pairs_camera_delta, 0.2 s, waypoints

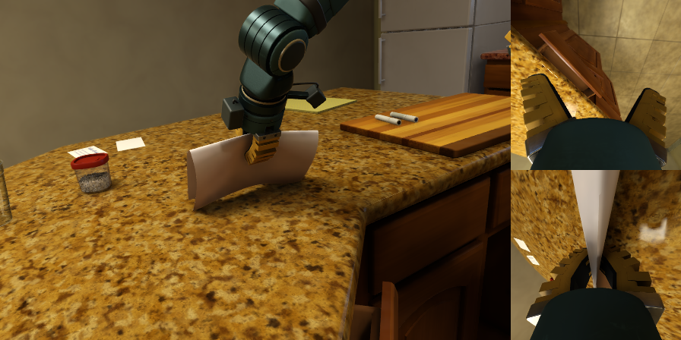R -4 -34 639, -14 66 74, 42 72 -56, 2. L 245 -72 257, 10 94 33, 43 26 -86, 87. Camera 276, -10 -94 -33

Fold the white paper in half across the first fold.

R: position x=+5 y=+18 z=+0 rotation rx=+5.3 ry=-1.5 rz=+2.5 grip=+3 | L: position x=+0 y=+0 z=+0 grip=+1
